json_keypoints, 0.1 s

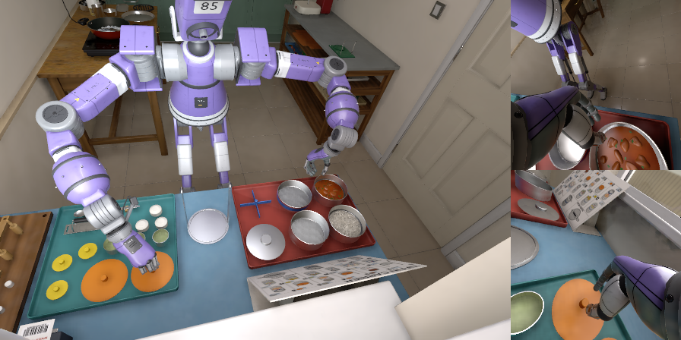R 605 -215 67, 0 0 -100, 76 65 0, 17, tips 15 25 124, 15 69 126, 6 44 74, -10 40 66. L 348 447 106, 24 21 -95, 71 63 32, 22, tips 15 -28 124, 21 -65 125, 4 -65 125, -12 -66 122. Base. Camera 990 -51 879, -65 22 -73, 22 97 10
{"right": {"points": [605.0, -214.8, 187.3, 591.5, -226.5, 67.2, 619.4, -202.6, 67.4], "thumb": [14.7, 24.6, 124.3], "index": [15.4, 69.1, 125.7], "middle": [6.1, 43.6, 74.4], "ring": [-10.1, 40.3, 66.0]}, "left": {"points": [319.4, 421.1, 219.4, 362.8, 459.9, 112.4, 333.1, 433.3, 99.0], "thumb": [15.1, -28.1, 124.5], "index": [21.0, -65.2, 125.1], "middle": [4.1, -65.1, 124.9], "ring": [-12.4, -66.2, 121.7]}, "base": [0.0, 0.0, 0.000]}

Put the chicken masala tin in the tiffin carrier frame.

{"right": {"points": [605.1, -214.9, 187.3, 591.5, -226.6, 67.2, 619.6, -202.6, 67.4], "thumb": [14.8, 24.4, 124.4], "index": [15.3, 69.4, 125.7], "middle": [6.1, 43.4, 74.5], "ring": [-10.1, 40.3, 66.1]}, "left": {"points": [317.6, 421.8, 209.3, 362.5, 460.2, 102.8, 332.4, 434.6, 89.1], "thumb": [15.2, -27.9, 124.5], "index": [20.9, -65.4, 125.1], "middle": [4.1, -65.1, 124.8], "ring": [-12.5, -66.0, 121.7]}, "base": [0.0, -0.1, 0.000]}
